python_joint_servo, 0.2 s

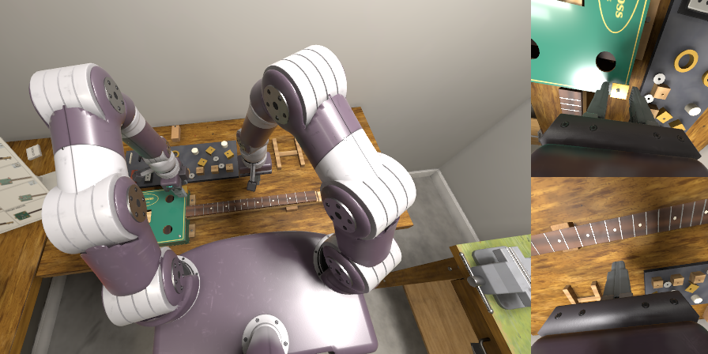R joints -29 23 28 107 0 22 29, 361 -25 107, 0 0 -100, 0 100 0, 0. L joints 7 31 25 110 0 14 -97, 388 229 62, -1 0 -100, 100 0 -1, 38. Torso joints 794. Base. Camera 7 -8 782, 47 -7 -88, -14 -99 0
right.servo_j([-0.499, 0.395, 0.489, 1.865, -0.003, 0.392, 0.501])
right.gripper.move(0.000)
left.servo_j([0.121, 0.550, 0.441, 1.916, -0.004, 0.247, -1.693])
left.gripper.move(0.038)
torso.move(0.794)
base.move(0.000, 0.000, 0.000)

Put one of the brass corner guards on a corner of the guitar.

right.servo_j([-0.499, 0.394, 0.489, 1.867, -0.003, 0.392, 0.501])
left.servo_j([0.120, 0.497, 0.419, 1.941, -0.002, 0.296, -1.685])
